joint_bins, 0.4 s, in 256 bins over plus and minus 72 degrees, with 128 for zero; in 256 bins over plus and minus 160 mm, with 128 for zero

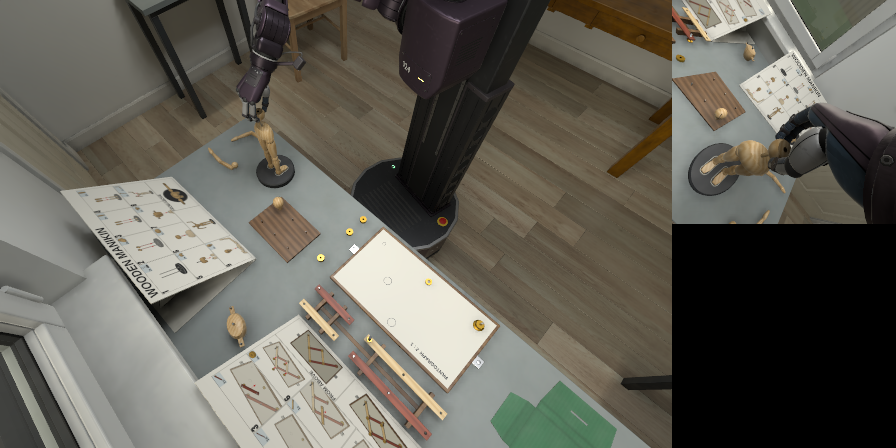R joints 111 47 -108 113 71 -60 47, 525 -123 979, 6 -11 -99, 91 41 1, 24, tips 12 20 105, 19 56 105, 6 58 105, -9 35 48, -18 35 43. Torso joints 597. Base. Camera 693 535 1606, -23 -40 -89, -84 53 -2

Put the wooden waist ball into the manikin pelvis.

120 129 126 130 118 133 132 29 128 128 128 128 128 128 128 128 128 128 128 128 128 128 128 128 128 128 128
